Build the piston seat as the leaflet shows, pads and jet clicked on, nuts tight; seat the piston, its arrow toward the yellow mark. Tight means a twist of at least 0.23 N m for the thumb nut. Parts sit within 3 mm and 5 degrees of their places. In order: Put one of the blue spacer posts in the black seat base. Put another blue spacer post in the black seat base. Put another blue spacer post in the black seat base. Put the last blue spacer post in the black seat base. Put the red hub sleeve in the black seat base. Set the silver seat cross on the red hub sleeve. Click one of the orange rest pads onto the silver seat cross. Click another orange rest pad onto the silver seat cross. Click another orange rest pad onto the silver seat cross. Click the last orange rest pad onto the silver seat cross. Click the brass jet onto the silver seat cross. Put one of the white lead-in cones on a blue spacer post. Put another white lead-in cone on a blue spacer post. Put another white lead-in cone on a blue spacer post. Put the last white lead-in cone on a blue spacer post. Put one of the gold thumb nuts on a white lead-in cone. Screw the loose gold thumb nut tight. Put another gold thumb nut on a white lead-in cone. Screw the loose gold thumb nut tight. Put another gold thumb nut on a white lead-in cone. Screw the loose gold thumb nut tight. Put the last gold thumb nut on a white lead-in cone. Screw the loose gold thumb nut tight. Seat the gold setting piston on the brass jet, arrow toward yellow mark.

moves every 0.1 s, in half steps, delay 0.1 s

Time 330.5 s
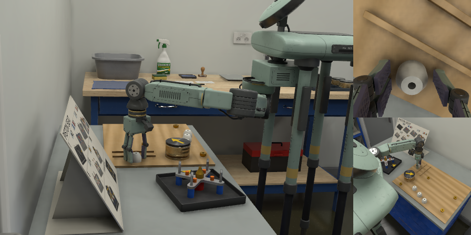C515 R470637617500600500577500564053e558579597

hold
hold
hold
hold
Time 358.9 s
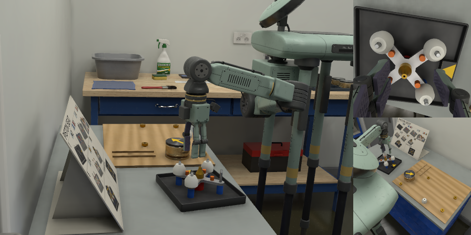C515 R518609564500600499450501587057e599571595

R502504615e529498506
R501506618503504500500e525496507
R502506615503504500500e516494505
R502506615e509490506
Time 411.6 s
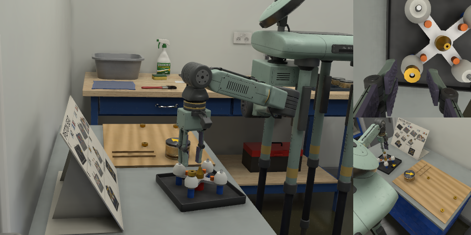C515 R517610549500600500589500545040e591575593

R479500560502470499500e511474509
R473502579502468499500e509484506
R467504594500464500500e505490504
R462506597500462500500e501490504
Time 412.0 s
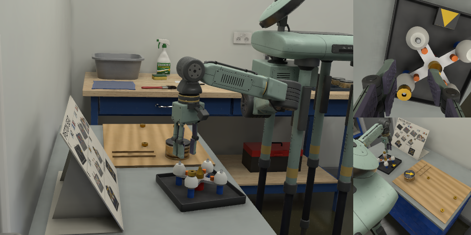C515 R512609561500600500580500561041e593570595

R461506603501462502500e494486505
R462506604503462500500e485488503
R461506603503462500500e478496501
R461506603502462499500
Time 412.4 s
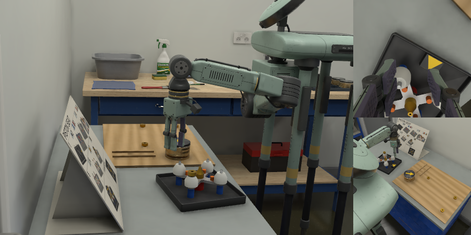C515 R504610583500600500558500582041e591567596

R462506601500462500500
R462506601501462502500e466480507
R462506601501460502500e463476510
R462506601503460500500e454486509
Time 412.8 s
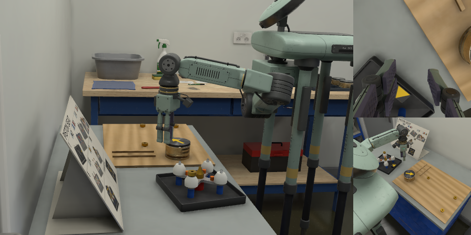C515 R496612604500600499534501594041e584563597

R462506601502462499500e446496507
R463506599502462499500e438514503
R462504601500462500500e436508507
R462506601501462502500e436498514
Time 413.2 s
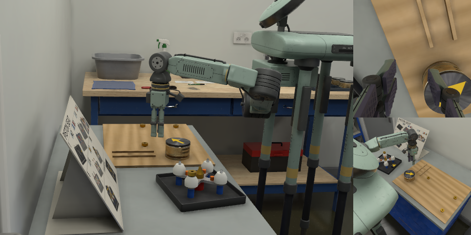C515 R488613625501600500507500600041e571564599

R462506601501462502500e430504516
R465508597501462502500e427508519
R470508584500464500500e439500522
R475508565500466500500e450502519
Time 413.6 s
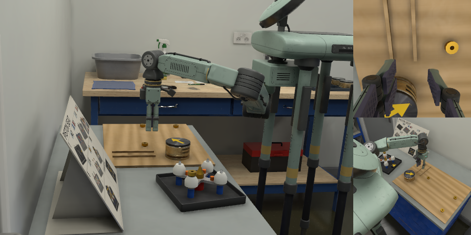C515 R481614643500600500484500599041e560564601

R480510551503472500500e455520510
R485518541503480500500e465522506
R485540538500488500500
R487558537
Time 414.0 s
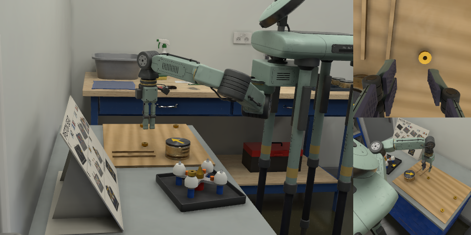C515 R476616654500600500464500593041e551566604

R492558526
R495544511
R500526500501500502500
hold
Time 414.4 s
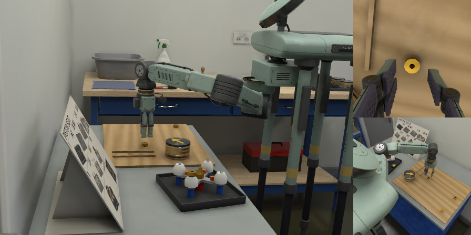C515 R474628659501600500462501593041e546571605

hold
hold
R500518500
R501536502e500508497
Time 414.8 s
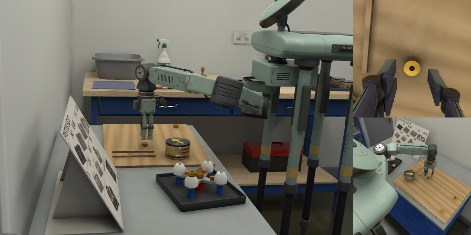C515 R475629659500600500462500593041e546572604

R501542502e499514496
R501532502e499514496
R502520499e499510498
R500510500
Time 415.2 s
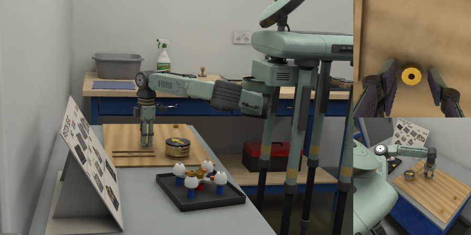C515 R475636659500600500462500593041e546575604

hold
hold
R500500500500500500473
hold
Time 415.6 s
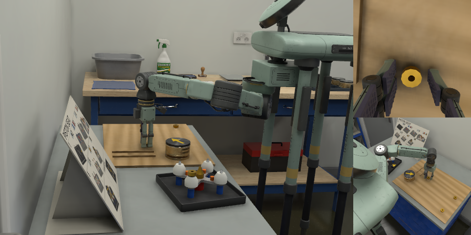C515 R475637659500600500462500593041e546575604

hold
hold
hold
hold
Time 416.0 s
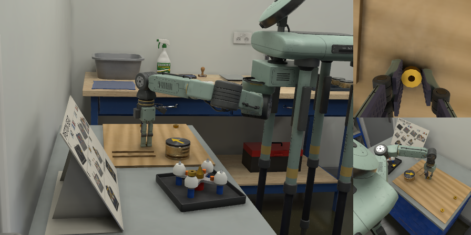C515 R475637659500600500462500593024e546575604

hold
hold
R500478500
R500454500
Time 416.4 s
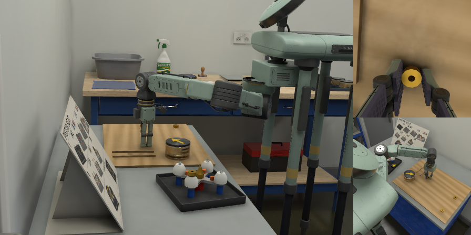C515 R475635659500600500462500593024e546574604

R500424497
R503408493e510458510
R505414484e517458507
R510432473500498500500
